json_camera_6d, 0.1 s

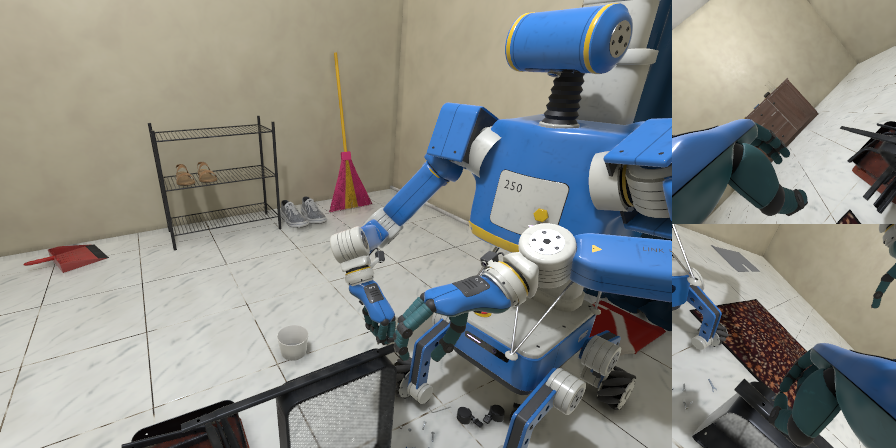R 94 259 849, 0 92 40, 47 35 -81, 0, tips 17 35 106, 19 54 108, 7 45 64. L 123 183 555, -40 88 25, 87 27 42, 50, tips 15 -15 124, 22 -79 125, 4 -80 125. Base. Camera 983, 0 -92 -40
{"right": {"position": [0.094, 0.259, 0.849], "rotation": [0.882, -0.190, 0.431, 0.471, 0.350, -0.810], "gripper": 0.000, "thumb": [0.017, 0.035, 0.106], "index": [0.019, 0.054, 0.108], "middle": [0.007, 0.045, 0.064]}, "left": {"position": [0.123, 0.183, 0.555], "rotation": [-0.303, -0.382, 0.873, 0.866, 0.272, 0.420], "gripper": 0.050, "thumb": [0.015, -0.015, 0.124], "index": [0.022, -0.079, 0.125], "middle": [0.004, -0.080, 0.125]}, "base": [0.000, 0.000, 0.000]}

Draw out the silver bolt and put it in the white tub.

{"right": {"position": [0.094, 0.254, 0.847], "rotation": [0.882, -0.191, 0.430, 0.471, 0.350, -0.810], "gripper": 0.000, "thumb": [0.018, 0.038, 0.104], "index": [0.019, 0.051, 0.107], "middle": [0.007, 0.045, 0.064]}, "left": {"position": [0.123, 0.183, 0.555], "rotation": [-0.303, -0.382, 0.873, 0.866, 0.272, 0.420], "gripper": 0.050, "thumb": [0.016, -0.015, 0.124], "index": [0.022, -0.079, 0.125], "middle": [0.004, -0.080, 0.125]}, "base": [0.000, 0.000, 0.000]}
